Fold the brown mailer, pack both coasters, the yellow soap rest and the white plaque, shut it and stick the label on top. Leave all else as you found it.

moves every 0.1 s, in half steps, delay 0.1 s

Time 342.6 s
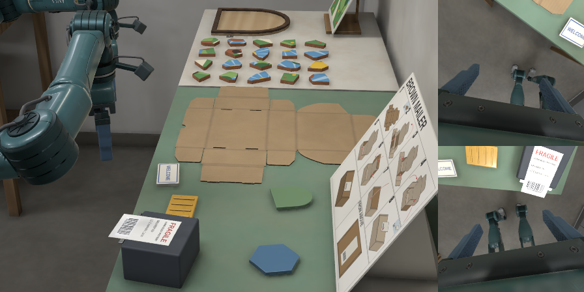C528 R448648537499600500521500402110e439609465 L436662632500600500523500403110e371618668

hold
B501501500
B502503498
B504507496
B507511495
B509514494
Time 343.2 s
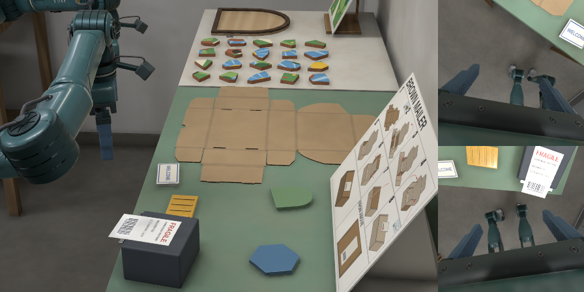C528 R449648538499600500521500402110e439609466 L437662633500600500523500403110e373618669

B511517492
B513520490
B515523488
B517526487
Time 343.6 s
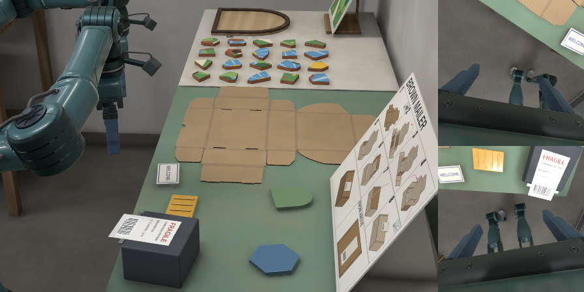C528 R452648543499600500519500402110e441609472 L443662639500600500520500402110e379618677

B519529486
B521531485
B522532484
B522534483
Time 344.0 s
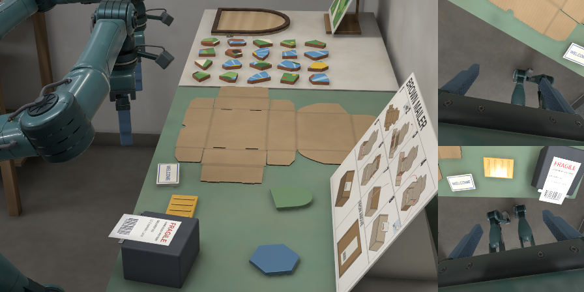C528 R457648553499600500514500401110e443609481 L452662649500600500516500401110e390618689

B523535482
B524537481
B525538481
B526538481
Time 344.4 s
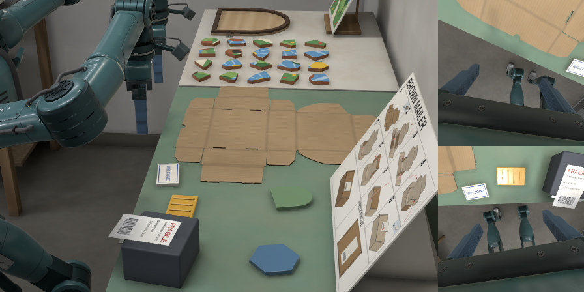C528 R466648565499600500508500400110e448609497 L466662661500600500510500400110e409618707

B526538481
B525538481
B525538481
B525537482
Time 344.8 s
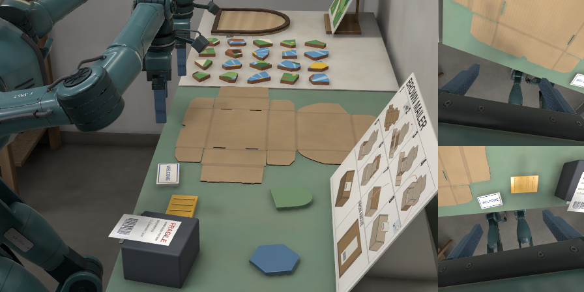C528 R473648575499600500503500400110e451609506 L479662671500600500505500400110e422618718

B524536482
B522534483
B521533484
B521531485
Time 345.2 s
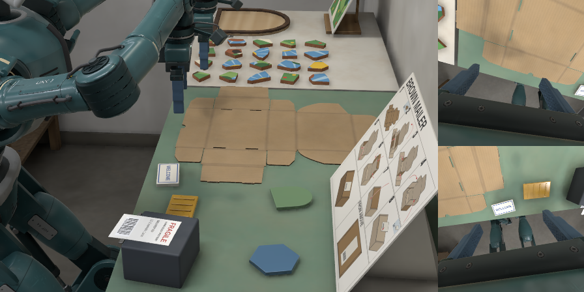C528 R483648587499600500497500400110e457609521 L495662683500600500499500400110e442618734

B519529486
B517526487
B516524488
B514521489
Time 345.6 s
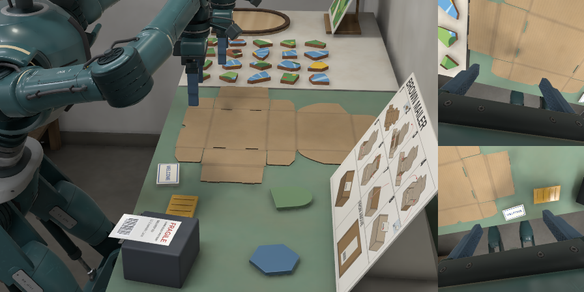C528 R490648594499600500493500400110e461609527 L505662689500600500495500400110e452618741

B512518491
B509514493
B507511494
B505508496
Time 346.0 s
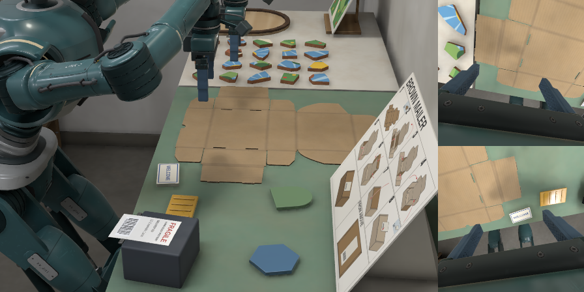C528 R495648599499600500490500400110e464609533 L512662694500600500492500400110e462618747

B503505498
hold
hold
hold
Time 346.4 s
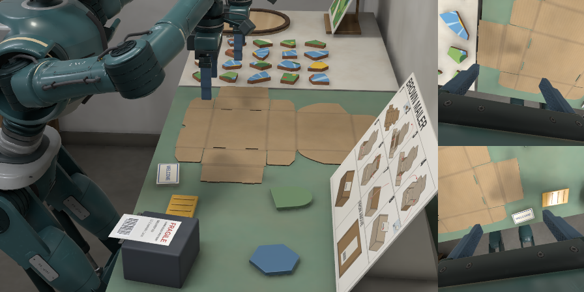C528 R496648600499600500490500401110e465609535 L514662695500600500491500400110e464618749

R499500502
R496502509503502502500
R492506519508506506500
R485508529513508509500e502502501
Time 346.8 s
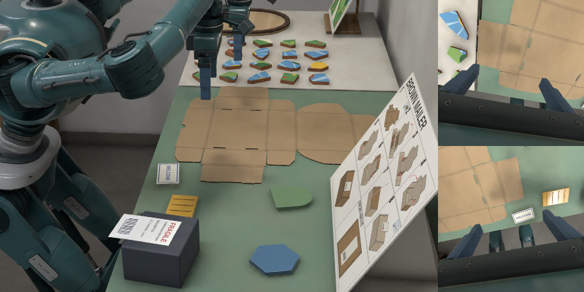C528 R495648601499600501489501401110e465609535 L514662695500600500491500400110e464618749

R478508539517510514500e502500504
R473508550522516517500e504502505
R468508561526520523500e505504506
R461504568528524529500e507508507
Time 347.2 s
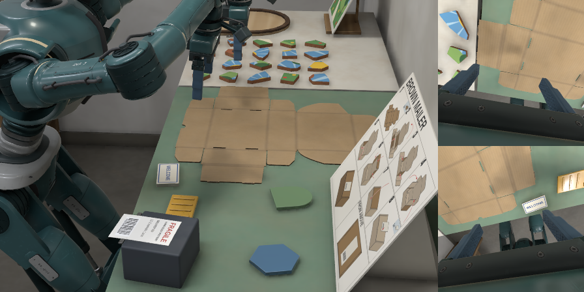C528 R491650611488598517477514404110e466610536 L514662695500600500491500400110e464618749

R458498575530530535500e508512506
R456488582529536542500e510512510
R454480585531540550500e509512508
R456470589531544558500e509514508
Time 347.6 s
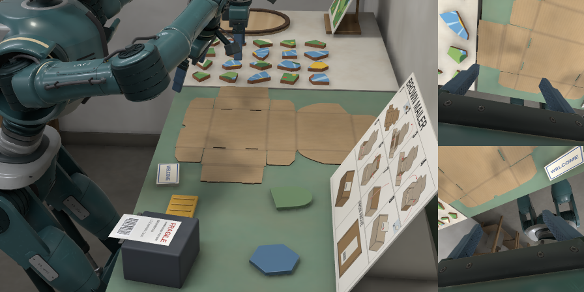C528 R481648628469585542450523417110e468613538 L514662695500600500491500400110e464618749

R464458592528550565500e510514510
R474448591526554576500e510516510
R489442587523556583500e510518510
R507438582519558593500e510518510
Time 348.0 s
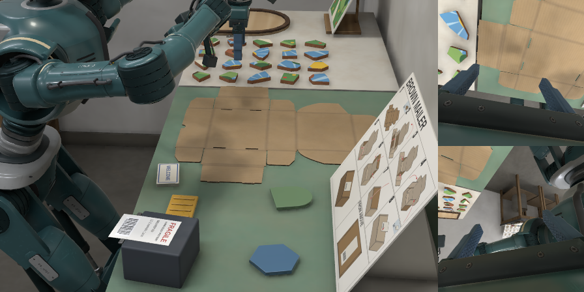C528 R475640646456558569419507442110e469615540 L514662695500600500491500400110e464618749

R527440577513562601500e510520510
R549450570509562611500e511520512
R569466559506562615500e511522512
R587486550501562622500e511522515
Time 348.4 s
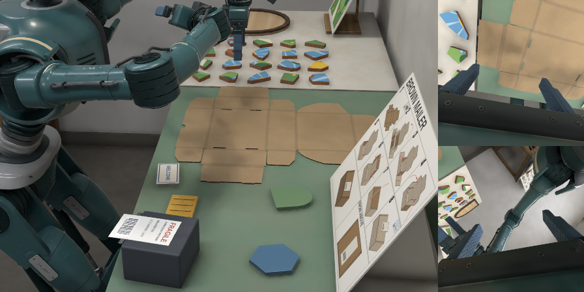C528 R481628662466518592418446480110e472618543 L514662695500600500491500400110e464618749

R595508538499560625500e509522511
R595528528497558624500e510520514
R587546518496556619500e508514513
R574566509493556616500
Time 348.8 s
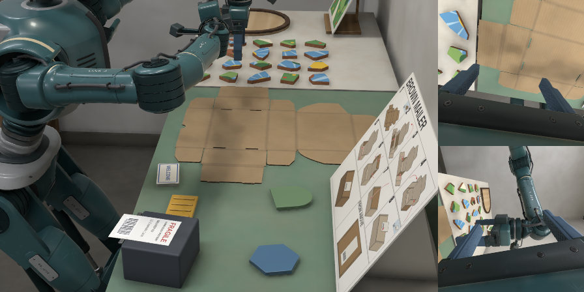C528 R503630672508503600503400503110e475622547 L514662695500600500491500400110e464618749

R563580500491556613500
R552580487487556600500
R537570477482552582500
R524562468477550569500e504490512
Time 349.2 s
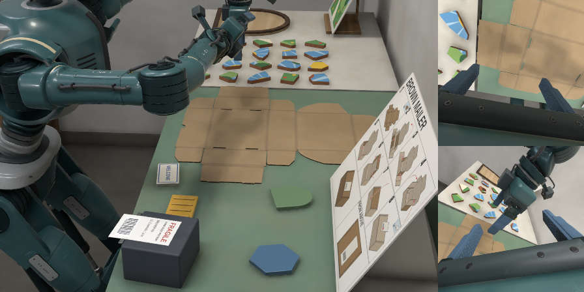C528 R514645671534524591568427494110e476624549 L514662695500600500491500400110e464618749

R511562459475548561500
R496562453475544558500
R483556450474542555500e501484513
R471550446472540551500e501486513
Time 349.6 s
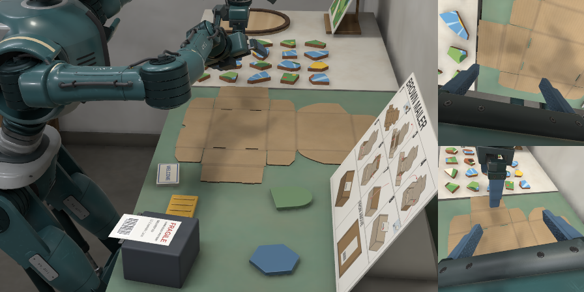C528 R516660661543562566590469470110e476621552 L514662695500600500491500400110e464618749

R462546445470538547500e502492511
R455538445470534545500e503490514
R452530446470530540500e502492511
R451522447471528536500e500488510
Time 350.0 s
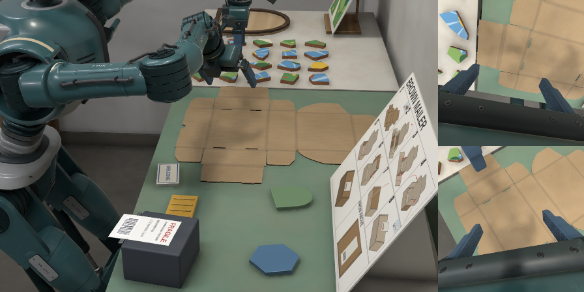C528 R507669649531586539586492449110e477619554 L514662695500600500491500400110e464618749

R450516449471524531500e500490510
R453510451472522527500e502494508
R459504457475518522500e502494508
R463502462478514519500e502496508
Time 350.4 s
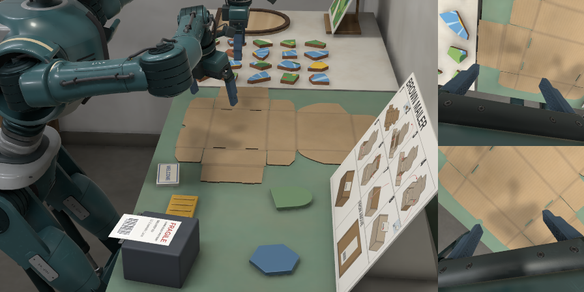C528 R497672639517597519577499436110e477618555 L514662695500600500491500400110e464618749

R467498467480512515500
R473496472484510513500
R480498479486506510500
R486498485490504508500
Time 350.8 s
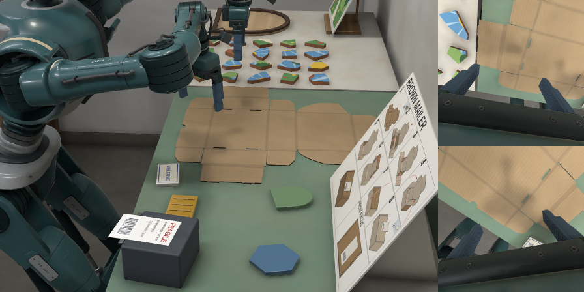C528 R490672632506600503571498429110e477616556 L514662695500600500491500400110e464618749

R493498493
R498500496
hold
hold
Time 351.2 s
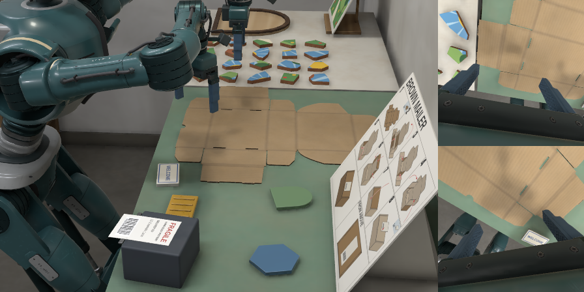C528 R488671630503600499569497428110e477616557 L514662695500600500491500400110e464618749

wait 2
L499502494497498501500
L499504484493496503500
L498508474488492504500
L496510463483488503500
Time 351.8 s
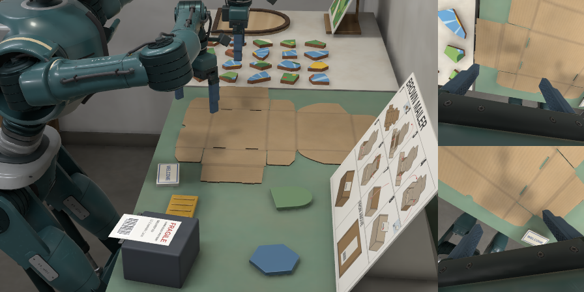C528 R488671630503600499569497428110e477616557 L514662692499600497494497400110e465619749

L493510454477486506500e500500500
L491508443473482508500e501498498
L490506430468478512500e504504498
L488504419463476516500e508512496
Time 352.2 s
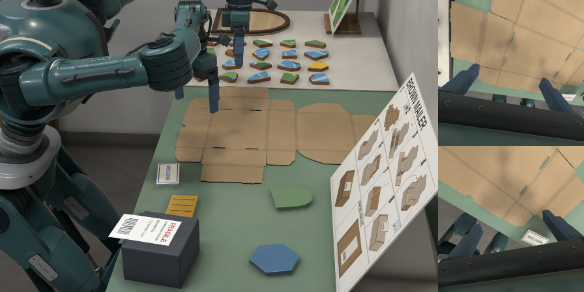C528 R488672630503600499569497428110e477616557 L513664683496598481504482402110e465619748

L486496411458474519500e508512496
L485486402454472524500e508512496
L486474396449470528500e512520493
L489462393444468532500e512522493
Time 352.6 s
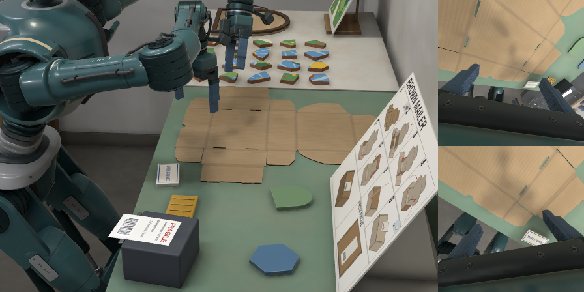C528 R488672630503600499569497428110e477616557 L510663664489587451527456415110e467621747

L495446395439466536500e512524493
Re502506501 L505434401438464540500e512526493
L516426409438462545500e510526492
L531424422439458550500e510530492
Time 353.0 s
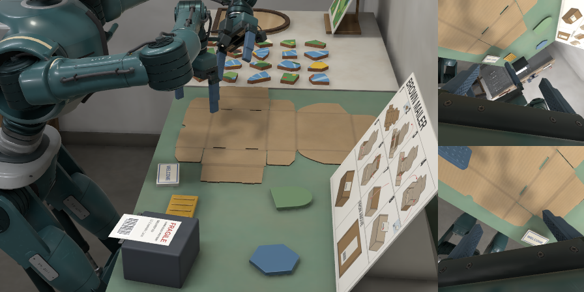C528 R488672630503600499569497428110e477617557 L509651639488549414564438456110e470627745

L548426441440454559500e511534491
L564434459443450565500
R500500500 L577454475449448571500
L588474492454446575500e507540490
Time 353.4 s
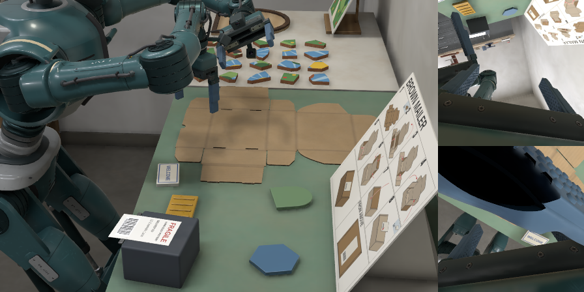C528 R488671630503600499569497428110e477617557 L521636627510508401594467507110e473635743

L594496508459444574500e505532493
L590516521466444571500
L583538530474448570500
L570546536482450565500e502536489
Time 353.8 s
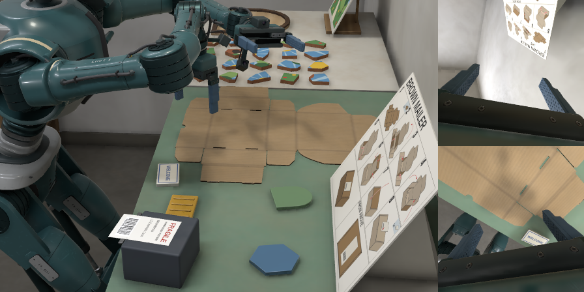C528 R488672630503600499569497428110e477617557 L540637629549497413585526546110e474641741

L550562537493456563500e501536491
L526578532502464564500e501530491
L505586532505472567500e500524493
L486590531504476573500e500520493
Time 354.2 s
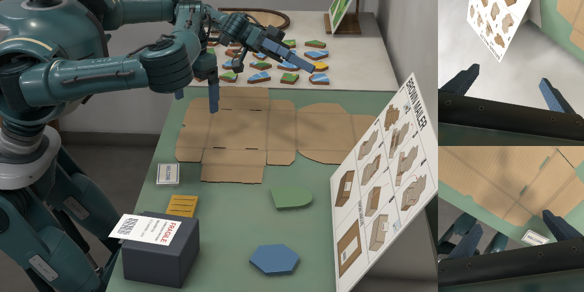C528 R488672630503600499569497428110e477617557 L549649636568519429550558564110e474647739

L472590530499478579500e499512497
L462584530491476584500e499502502
L459572532486470585500e497498505
L457560534483464585500e497490508
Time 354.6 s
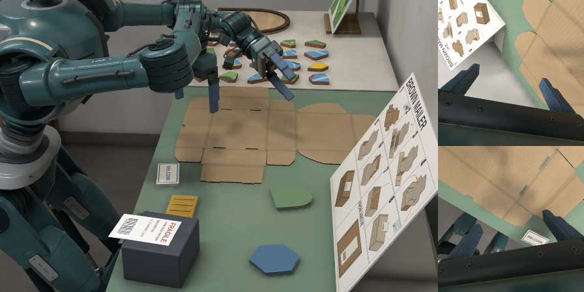C528 R488672630503600499569497428110e477617557 L544668643557556440498574567110e474650739

L457548534482460582500e497486508
L457538531484460576500e497486508
L456528526487462571500e497486508
L458518522489464565500e495492507
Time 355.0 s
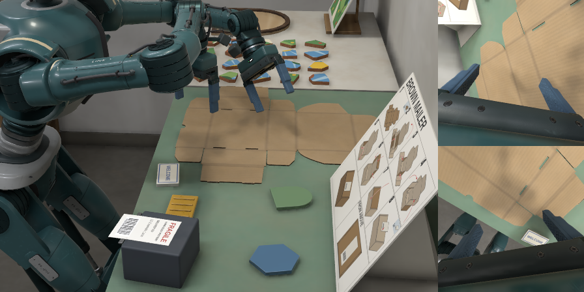C528 R488672630503600499569497428110e477617557 L533680651529578445431558544110e473647741

L460512519491468559500e497492505
L463508516493472553500e495494507
L467502513496476545500e497496505
L473498511498480538500e498494503
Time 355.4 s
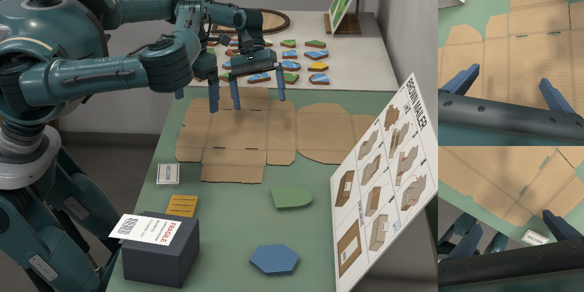C528 R488672630503600499569497428110e477617557 L525682654510582444407528524110e472646742

L477496509499484530500e498494503
L482498505499488523500e498496503
L488498504499492516500e499498502
L493498503500496510500e499500502
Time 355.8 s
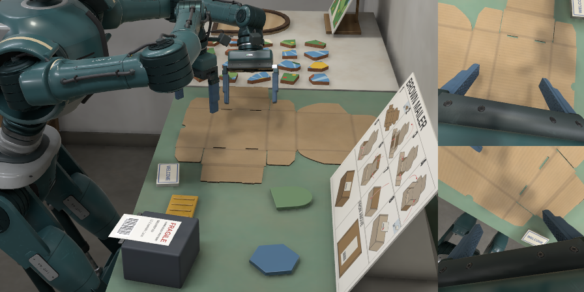C528 R488671630503600499569497428110e477616557 L520682656497582443401503510110e471644743

hold
hold
hold
R498508511498492499472 L501500498500500500480
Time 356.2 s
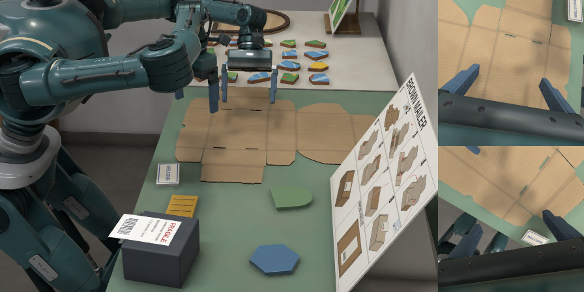C528 R488671630503600499569497428110e477617557 L519681657495582443400500509110e472645743

R493520524498480499500
R487534544498464499500
R485546558498452499500
R482552565498446499500
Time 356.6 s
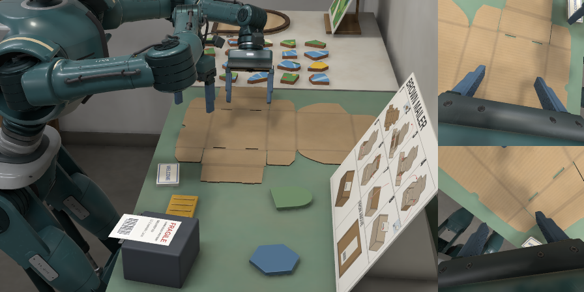C528 R485678639504600498585496448082e480620565 L519681656495582443400500509090e472645742

R481550562498448499500
R486538549498460499500
R490524532501474498500
R494510515501486498500
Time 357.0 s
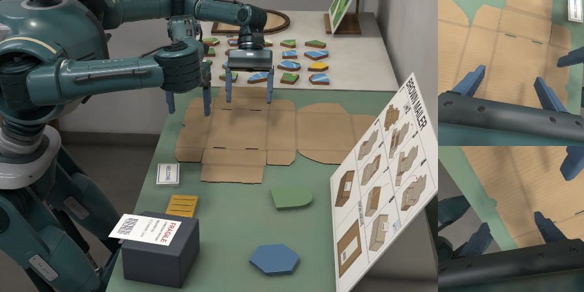C528 R483686649505600498596495474082e481625575 L519681656495582443400500509090e472645742

hold
hold
R504518501 L502514501
R505536503 L502530501
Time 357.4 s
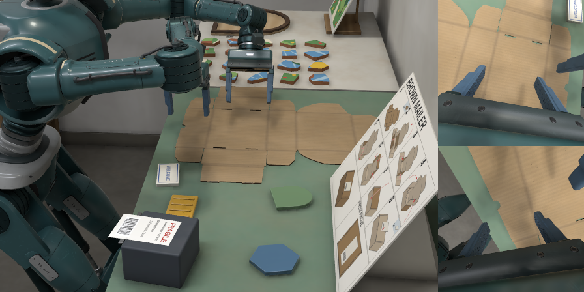C528 R483689650505600498597494478082e481626576 L520682656495582443400500509090e472645743

R507544505 L503552502
R507542505e501518506 L504564501
R503536502e501512503 L502558501
R502524501 L502540501
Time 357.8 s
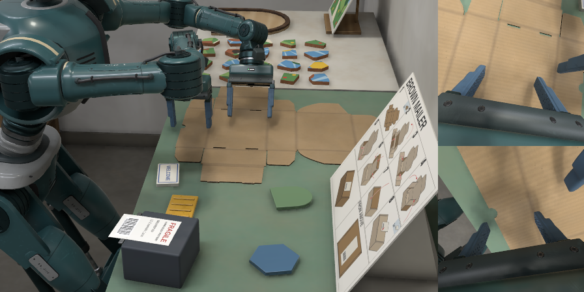C528 R484698651505600498597495478082e481631578 L520694657495582443400500509090e471650742

R500512500 L502526501
L500518500
L500512500
L499512502500500500500
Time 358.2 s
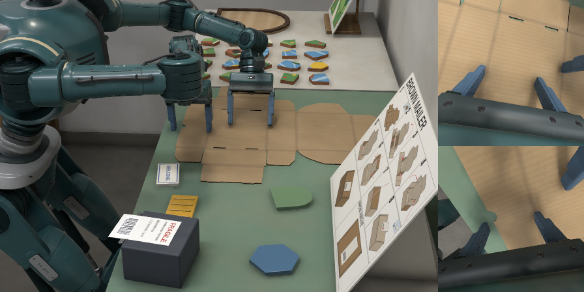C528 R484699651505600498597494478082e482631578 L520697657495582443400500509090e471651742

hold
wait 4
R503500499
hold
hold
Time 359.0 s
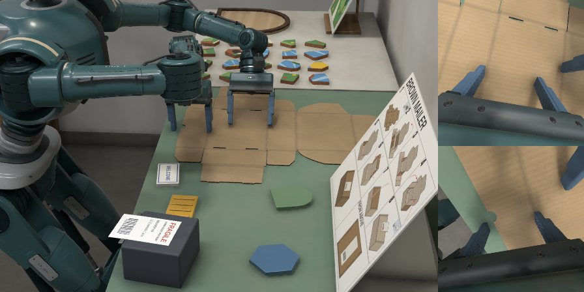C528 R484699651505600498597494478082e482631578 L520697657495581442400500509090e471651742

hold
R502502501
R502504501
R500506500
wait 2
R507504500 L494520501
R516502499 L492526502
R524500500 L492528502
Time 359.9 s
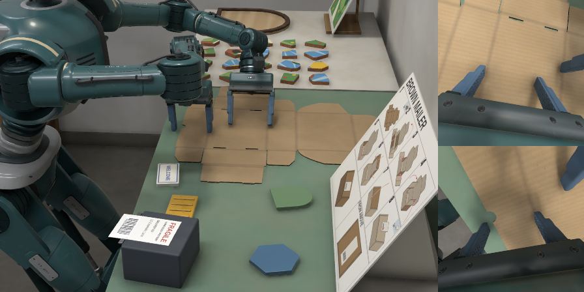C528 R484699651505600498597495478082e482632578 L520697657495581442400500508089e470651742

R526500498501502498500
R520498499506500499500
R520496499513500495500
R519494501531498487500
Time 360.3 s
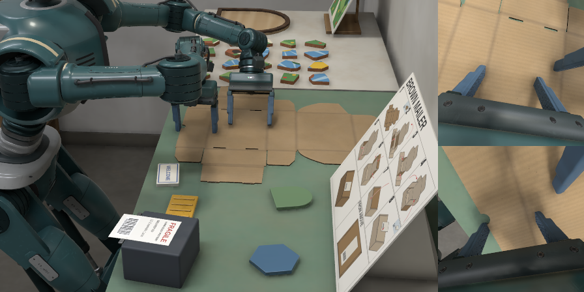C528 R487699650504600500598496478085e482632577 L520697657495581441400500508089e470652742

R519492501546492483500
R519492508536472483507
R517492514517454482500e496500478
R515486513506466485500
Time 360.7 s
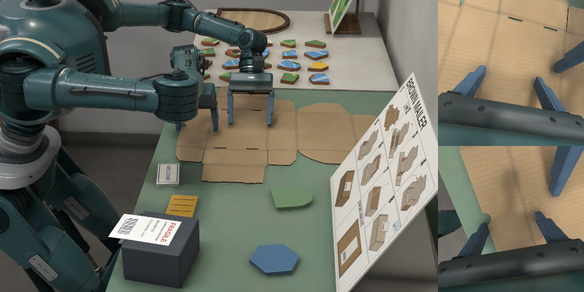C528 R487698652510596527599492493085e480636563 L520697657496581441400500508088e470651742

R517480504505488486500
R520476499
R521472497
R527470496501504496500
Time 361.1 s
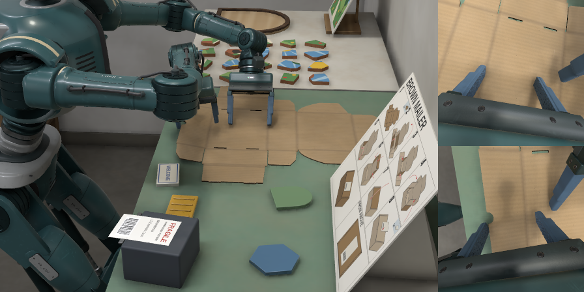C528 R488695653511594531599487504086e480634562 L520697657496581441400500508088e470651742

R529472496499508497500
R533474494500510500500
R536478493500510500490
R536486493499512502500
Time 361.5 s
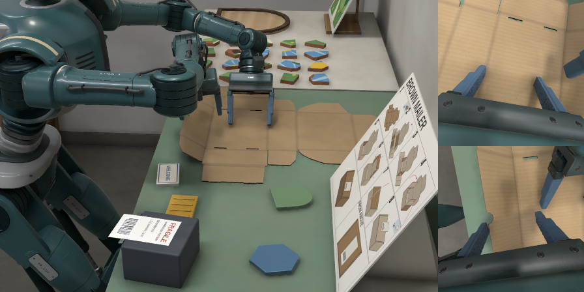C528 R491688652510595531599489499085e480631561 L520697657496581441400500508089e470651742

R534492492501512503477
R527498496501508506500
R522504496501506506479
R518508498499504504500
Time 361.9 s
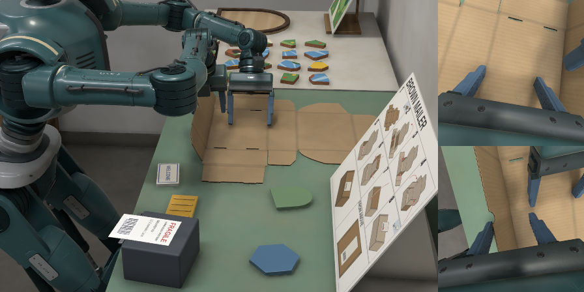C528 R495686651508595530600494492058e480631561 L520697657496581441400500508089e470651742

R516510499499502504480
R511510498499500504500
R508512498501500503478
R503510499501500503500
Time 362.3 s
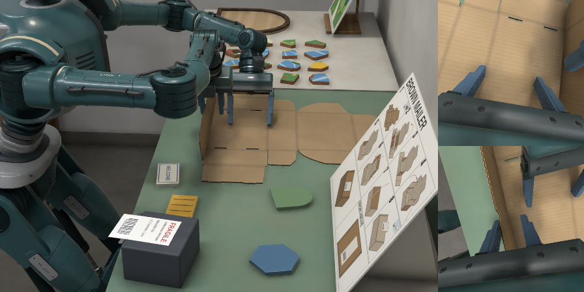C528 R497687651505595530600498491034e480632561 L520697657496581441400500508089e470651742

R497504501499500504474
R493502500
R492502502
R497502501
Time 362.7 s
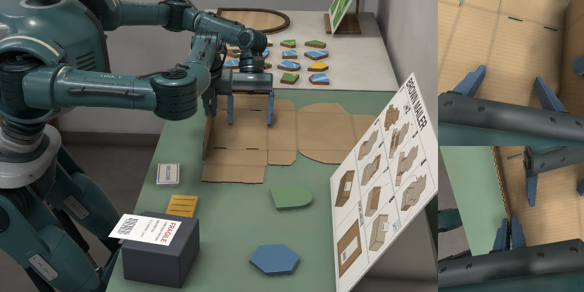C528 R495688651502595530600501491003e480633561 L520697657496581441400500508089e470651742

hold
R500502500
hold
hold
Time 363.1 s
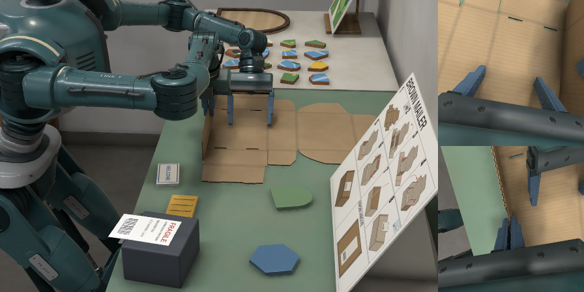C528 R495688651503595530600500491003e480633561 L520697657496581441400500508089e470651742

R503512499 L492512512507502500460
R503522499 L495490525510502500460
R501524498 L499452548516500499460
L503414563518500495460
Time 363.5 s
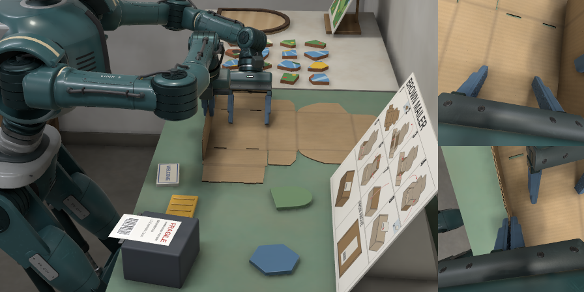C528 R495688651503595531600500491003e480633561 L519695660495584445400499509072e469648744

L495404574521500497460e481442531
Re502504501 L479414580520500499460
L447448585519500501460
L421482587517500500460
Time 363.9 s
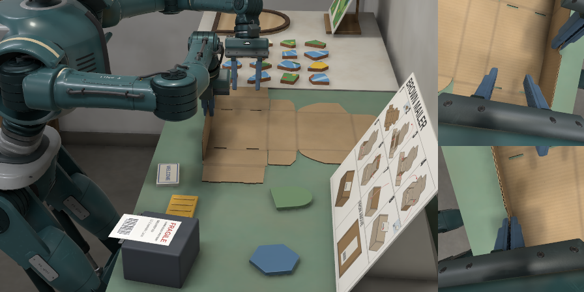C528 R495688651503595531600499491003e480633561 L516676677497591458400501508040e462638752

L407500587514502500465
L406512584513502499500
L425544567514500500500
L451572547513500502500
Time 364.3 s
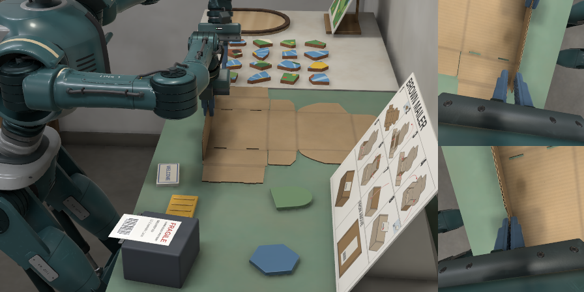C528 R495688651503595531600499491003e480633561 L496677695499595468400502508004e441636764

L500564524509500501500
L539538510506500502500e528504490
L559516495502500504500
L565506486
